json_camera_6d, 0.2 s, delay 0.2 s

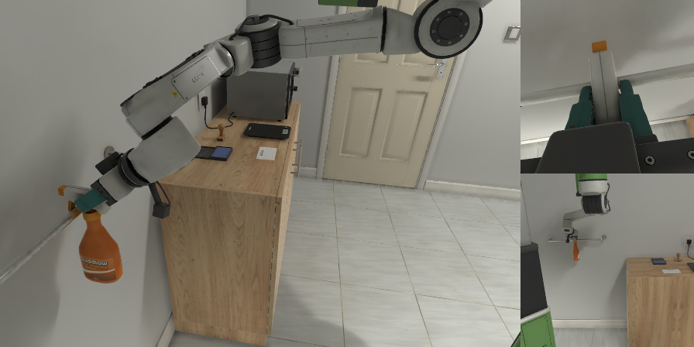R -331 49 633, -82 42 39, 17 -46 87, 28. Camera 584, 4 -88 -47
{"arm": {"position": [-0.331, 0.049, 0.633], "rotation": [-0.547, -0.780, -0.304, 0.172, -0.460, 0.871], "gripper": 0.028}}

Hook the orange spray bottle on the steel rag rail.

{"arm": {"position": [-0.332, 0.062, 0.640], "rotation": [-0.474, -0.813, -0.339, 0.172, -0.463, 0.870], "gripper": 0.000}}
